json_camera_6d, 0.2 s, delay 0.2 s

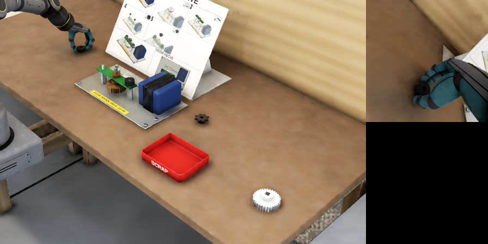R -356 -259 2131, -2 81 59, 86 -29 43, 29, tips 12 18 105, 20 59 105, 6 59 105. Base. Camera 1058, 2 -81 -58
{"arm": {"position": [-0.356, -0.259, 2.131], "rotation": [-0.518, -0.511, 0.686, 0.855, -0.288, 0.431], "gripper": 0.029, "thumb": [0.012, 0.018, 0.105], "index": [0.020, 0.059, 0.105], "middle": [0.006, 0.059, 0.105]}, "base": [0.000, 0.000, 0.000]}

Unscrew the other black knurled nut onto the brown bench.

{"arm": {"position": [-0.352, -0.296, 2.091], "rotation": [-0.454, -0.531, 0.716, 0.891, -0.250, 0.379], "gripper": 0.040, "thumb": [0.012, 0.012, 0.105], "index": [0.020, 0.065, 0.105], "middle": [0.006, 0.065, 0.105]}, "base": [0.000, 0.000, 0.000]}
